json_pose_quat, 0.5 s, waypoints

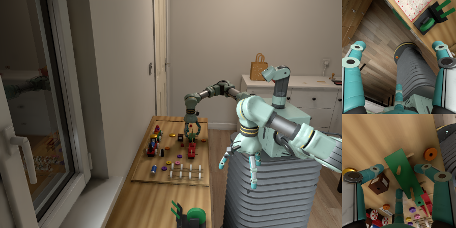R 349 -476 843, -2 3 -100, -24 97 3, 74, tips 0 -45 147, 38 23 147, -39 23 147. L 364 398 1131, 0 0 -100, 85 -52 0, 142, tips 0 82 147, 71 -41 147, -71 -41 147. Base. Camera 753 1165 1697, -15 -91 -39, -99 16 0
{"right": {"position": [0.349, -0.476, 0.843], "rotation": [0.006, 0.123, -0.992, -0.016], "gripper": 0.074, "thumb": [0.000, -0.045, 0.147], "index": [0.038, 0.023, 0.147], "middle": [-0.039, 0.023, 0.147]}, "left": {"position": [0.364, 0.398, 1.131], "rotation": [0.001, 0.872, 0.489, -0.001], "gripper": 0.142, "thumb": [0.000, 0.082, 0.147], "index": [0.071, -0.041, 0.147], "middle": [-0.071, -0.041, 0.147]}, "base": [0.000, 0.000, 0.000]}

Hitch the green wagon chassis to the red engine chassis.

{"right": {"position": [0.351, -0.467, 0.863], "rotation": [-0.043, 0.112, -0.988, -0.094], "gripper": 0.076, "thumb": [0.000, -0.046, 0.147], "index": [0.039, 0.023, 0.147], "middle": [-0.040, 0.023, 0.147]}, "left": {"position": [0.363, 0.398, 1.132]}}
